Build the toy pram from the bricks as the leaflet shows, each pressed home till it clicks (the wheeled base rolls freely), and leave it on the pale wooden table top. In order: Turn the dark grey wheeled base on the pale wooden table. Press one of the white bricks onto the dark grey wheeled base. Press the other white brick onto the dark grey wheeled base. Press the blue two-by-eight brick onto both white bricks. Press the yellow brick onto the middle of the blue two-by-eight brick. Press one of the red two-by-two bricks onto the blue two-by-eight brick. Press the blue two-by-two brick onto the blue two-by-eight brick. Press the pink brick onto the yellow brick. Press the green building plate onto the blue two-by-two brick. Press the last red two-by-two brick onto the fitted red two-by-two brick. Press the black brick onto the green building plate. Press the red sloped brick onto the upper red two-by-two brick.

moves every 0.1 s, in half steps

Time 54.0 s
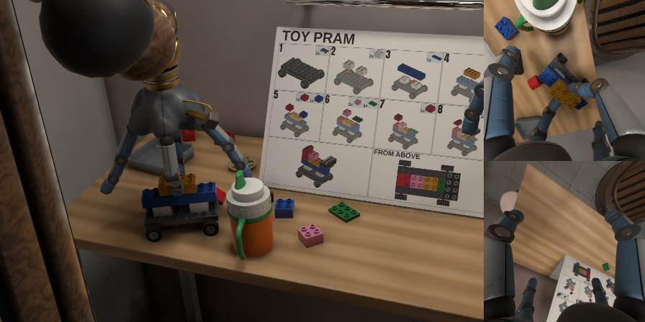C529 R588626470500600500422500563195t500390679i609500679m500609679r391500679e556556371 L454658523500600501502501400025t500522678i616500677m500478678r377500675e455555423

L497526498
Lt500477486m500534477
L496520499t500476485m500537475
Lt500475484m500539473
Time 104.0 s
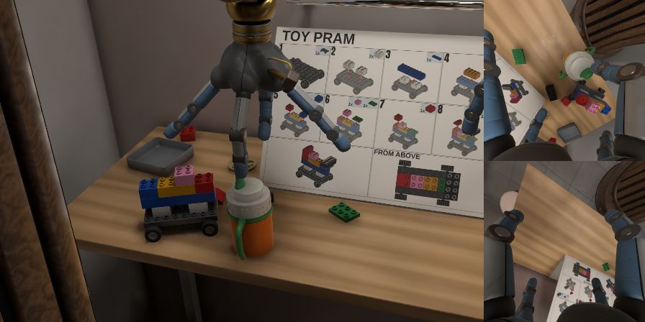C529 R588626470500600500422500563195t500390679i609500679m500609679r391500679e556556371 L490642516492599492472490405128t500579679i646500658m500431679r356500660e478535426

L559510476496528492500t500492500m500512500
L560514475496528492500t500492500m500512500e500500503
L558518471495528489500t500491500m500512500
L559520469495528489500t500488500m500512500
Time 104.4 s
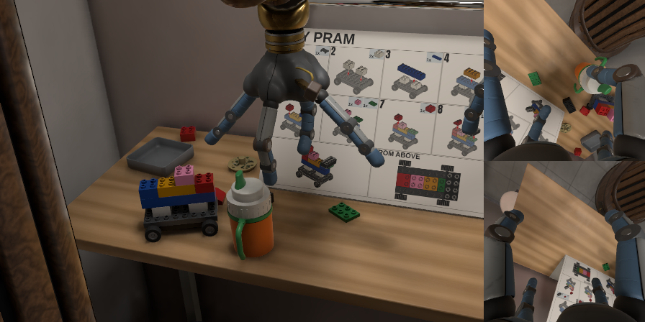C529 R589626470500600500422500563195t500390679i609500679m500609679r391500679e556556371 L504646510496599490451489413103t500568679i646500658m500445679r356500660e477535425

L556522467497528490500t500488500m500512498
L556524467497528490500t500488500m500512493
L555528465499528492500t500488500m500512489
L555530465499530492500t500488500m500511487e497508508
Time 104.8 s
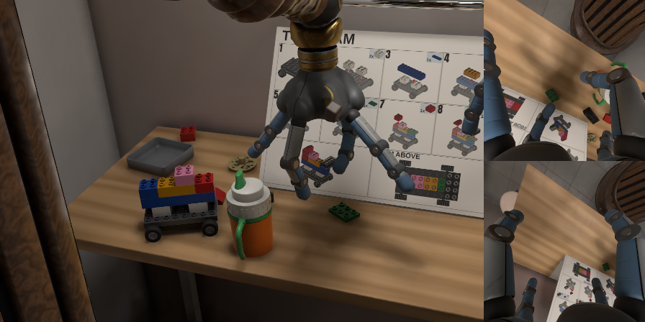C529 R588626470500600500422500563195t500390679i609500679m500609679r391500679e556556371 L517652502499599489433491427073t500553679i646500658m500461671r356500660e475538425

L556532464498530489500t500487495m500505493
L556532464498528489500t500487490m500505494
L553534462498528489500t500489488
L550536465498528489500t500490489m500501500
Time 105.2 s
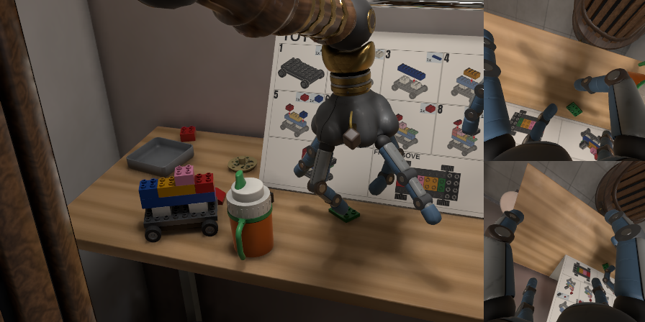C529 R588626470500600500422500563195t500390679i609500679m500609679r391500679e556556371 L529660494503599487418495444051t500537668i646500658m500467663r356500660e474540428

L546536467500526490500t500491497i497500503m500510495r499500499
L538536471500520493500t500501501i501500500m500501500r498500498e500508527
L528534478500514493500t500501498e503506530
L518530488499510494500t500500496i501500499r497500497
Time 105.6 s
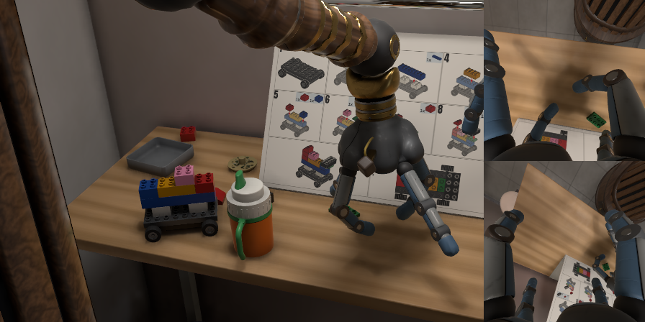C529 R588626470500600500422500563195t500390679i609500679m500609679r391500679e556556371 L538668489506599486410499456046t500534665i646500658m500469663r358500661e473543433

L506524495501506496500t500495497i498500502m500507496r499500499
L500516497t500502502i499500501m500499500r497500497
Lt500500499i502500498r495500496
L498498499t500501499i502500498
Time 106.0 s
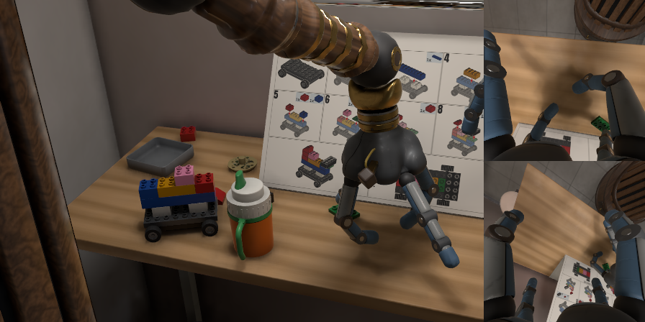C529 R588626470500600500422500563195t500390679i609500679m500609679r391500679e556556371 L538671488506599486409500458044t500533664i644500659m500469662r357500660e473544435

hold
Li502500498r499500499
L497502500i503500497
L497512500
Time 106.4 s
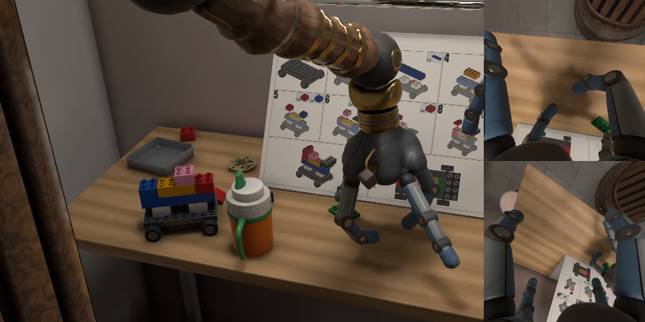C529 R588626470500600500422500563195t500390679i609500679m500609679r391500679e556556371 L539672488507599486410500457045t500532663i644500660m500468663r354500657e472544435

L497520500
L497520500
L495516496
L491508489
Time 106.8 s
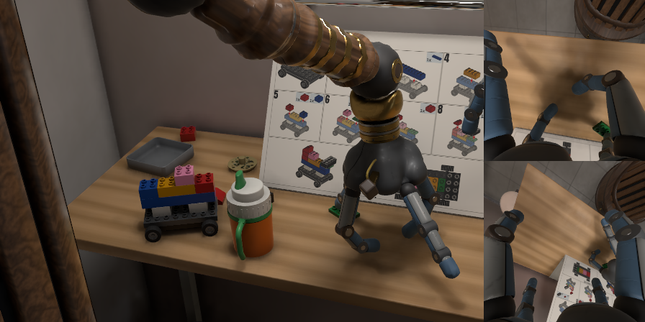C529 R588626470500600500422500563195t500390679i609500679m500609679r391500679e556556371 L539676488506599487409500458045t500532663i644500660m500468663r352499656e472546438

L485504479r501500501
L480502466
L477500454r503502502e490500463
L475500452r505502504
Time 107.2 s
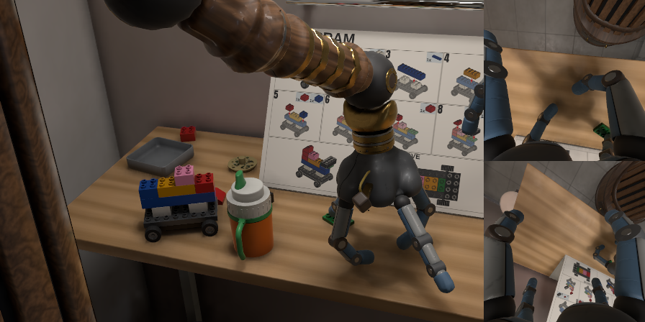C529 R588626470500600500422500563195t500390679i609500679m500609679r391500679e556556371 L535676480507599487409501458045t500532663i644500660m500468663r351499655e469546431

L479500458r504502504
L482500470
L488500482r504501504
L494500491
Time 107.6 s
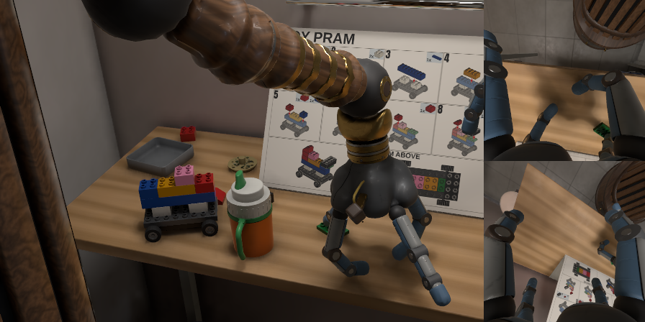C529 R588626470500600500422500563195t500390679i609500679m500609679r391500679e556556371 L532676475507599487409501458045t500532663i644500660m500468663r351500655e466547424

Lr507501506
L497500498r506501505
Lr507501506
L498498496r507501506
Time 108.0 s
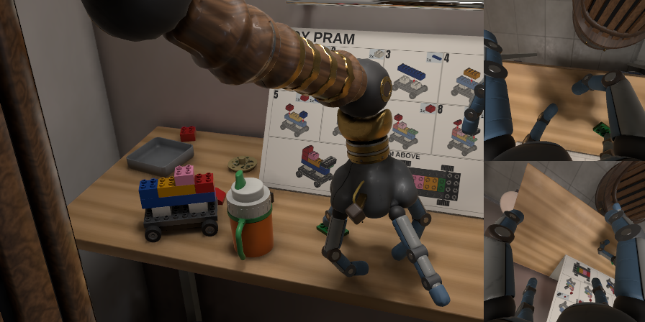C529 R588626470500600500422500563195t500390679i609500679m500609679r391500679e556556371 L532676475506599488409500458045t500532663i644500660m500468663r352500656e466547424

L498488496r507501506
L498480496r507501506
L497476498r506500505
L496474502r498499499
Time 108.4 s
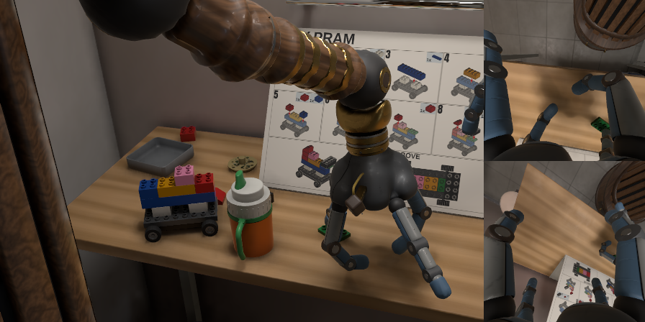C529 R588626470500600500422500563195t500390679i609500679m500609679r391500679e556556371 L532672475507599486410500457045t500532663i644500660m500468663r360501662e466546422

L496470502r496499496
L495468506r495499496
L487462525503496502500e515484493
L478464548506492505500r496500496
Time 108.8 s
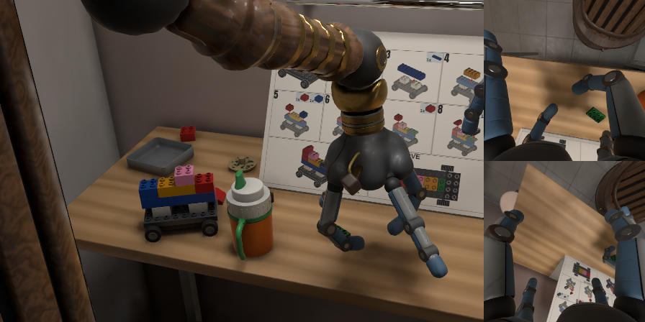C529 R588626470500600500422500563195t500390679i609500679m500609679r391500679e556556371 L531664479506599488410500456045t500532663i644500660m500468663r356500660e467543418

L468486571510488507500r497500497
L462510583511486508500
L462524583511486508500r497500497
L466528574511488505500
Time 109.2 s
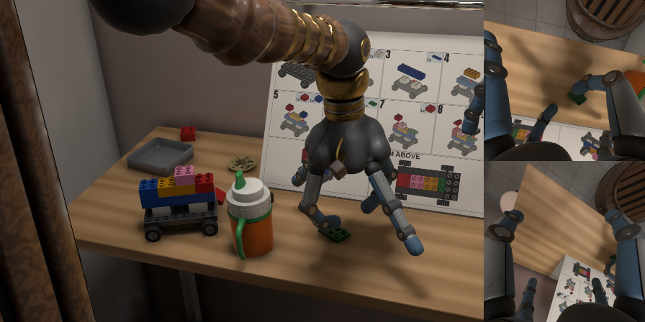C529 R588626470500600500422500563195t500390679i609500679m500609679r391500679e556556371 L523667496501600496415499447045t500532663i644500660m500468663r357500660e467545425

L474530553508492503500e502514538
L480530535506494502500e502510531
L491524516
L495516506
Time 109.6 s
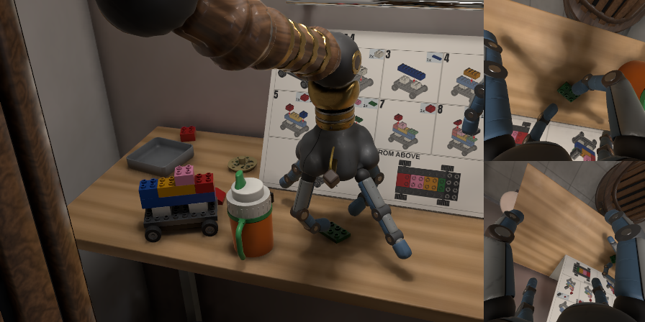C529 R588626470500600500422500563195t500390679i609500679m500609679r391500679e556556371 L520673503500600499417499444045t500532663i644500660m500468663r357500660e467548431

hold
hold
hold
L499516494t500498500i502500498m500504500r497500497
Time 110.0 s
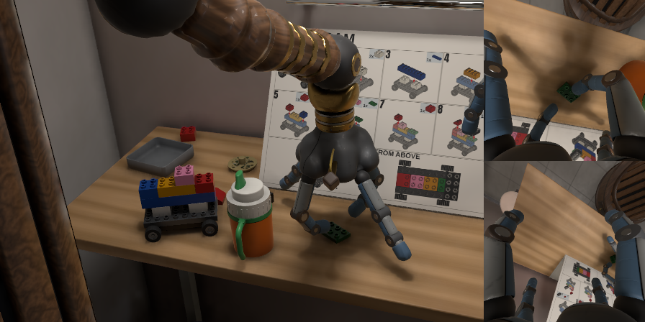C529 R588626470500600500422500563195t500390679i609500679m500609679r391500679e556556371 L520674503500600500417500444045t500532663i644500660m500468663r357500660e467549432

L500530490t500497500m500505500
L499530494t500497500m500505500
L498520499501500498500t500494500i503500497m500505500r497500497
L497510498m500505500
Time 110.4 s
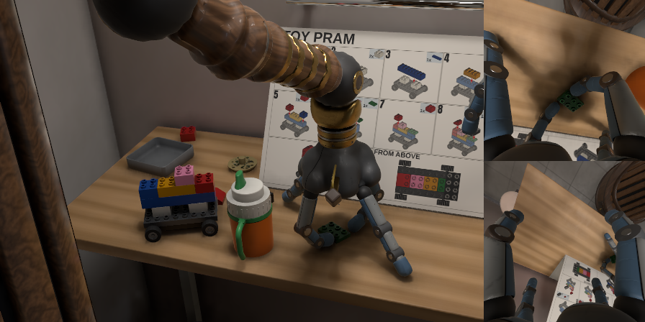C529 R588626470500600500422500563195t500390679i609500679m500609679r391500679e556556371 L521680502500600500417500444034t500527663i642500661m500473663r358500661e466551435

Lt500495500m500505500
Lt500495500m500505500
L497498500t500495500m500505500
Lt500500499m500501499
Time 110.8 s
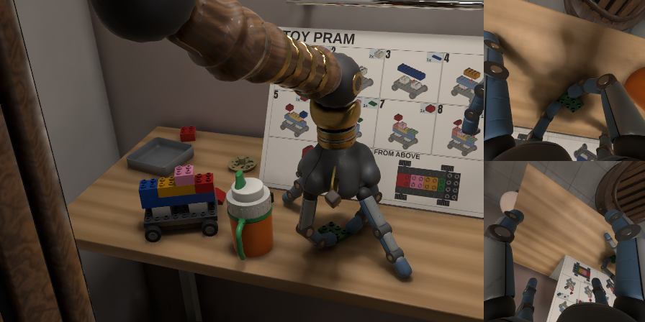C529 R588626470500600500422500563195t500390679i609500679m500609679r391500679e556556371 L520680502500600500417500444026t500523664i642500661m500478664r358500661e466551435

Lt500499498i502500498m500504497r498500498
L497498500t500497497i498500501m500505496r502500502
L496484502t500497498i495500504r505500504
L493466503500498500500i495500504r506500505
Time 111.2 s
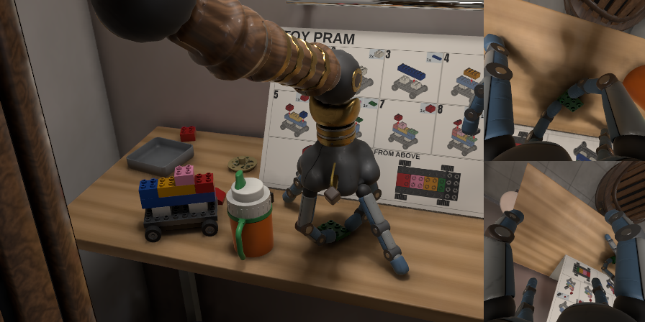C529 R589626470500600500422500563195t500390679i609500679m500609679r391500679e556556371 L520678502500600500417500444025t500523662i635500666m500478662r362500664e466550434

L483440507500490500500i497500502r506500504e512478469
L471420513500484500500i498500501r505500504e517470460
L459412519499476502500r504500503e518468461
L447412526499470502500r505500503e519470467
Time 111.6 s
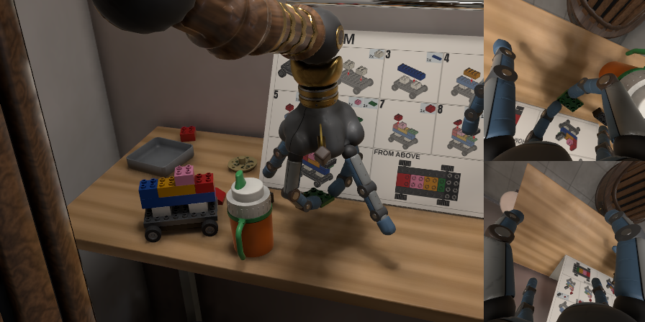C529 R588626470500600500422500563195t500390679i609500679m500609679r391500679e556556371 L513661506500600500426500433025t500523662i628500672m500478662r367500668e468545425

L438414531499466502500i504500497r501500501e519470474
L431422531499466502500e520470482
L422432530498466503500r502500501e521474488
L413444528499464504500i505500497r501500501e519478494
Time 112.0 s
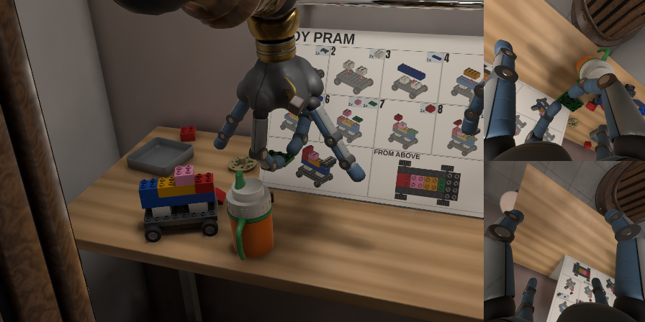C529 R588626470500600500422500563195t500390679i609500679m500609679r391500679e556556371 L498645512500600499446499416025t500523662i627500672m500478662r370500670e471539419

L406458528500464503500
L400470526502466501500r501500501
L392484523499466502500r500500499
L390498522499466502500
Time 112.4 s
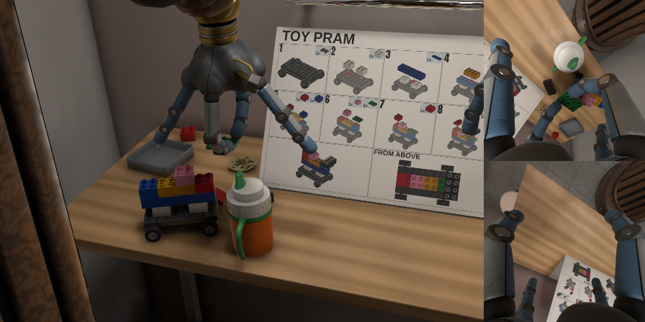C529 R588626470500600500422500563195t500390679i609500679m500609679r391500679e556556371 L477640518500600499470499405025t500523662i631500670m500478662r371500671e473537418

L390510519502468501500
L389520516502470501500
L396530514500470500500
L406536511500474500500
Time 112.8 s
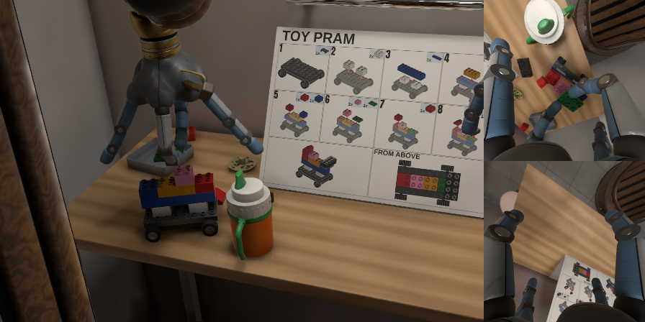C529 R588626470500600500422500563195t500390679i609500679m500609679r391500679e556556371 L454645521501600500492500400025t500523662i631500670m500478662r375500673e472541423

L424540509502480501500
L445540507502484501500
L469532502
L484524501500496500500
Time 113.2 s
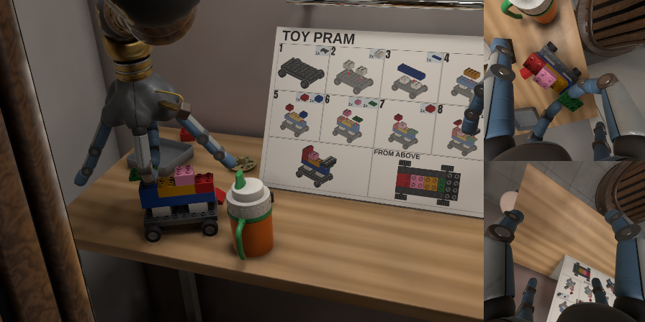C529 R588626470500600500422500563195t500390679i609500679m500609679r391500679e556556371 L444653522500600500502500400025t500523662i631500670m500478662r375500674e469545428

L494512501
hold
hold
L497502498499500502500
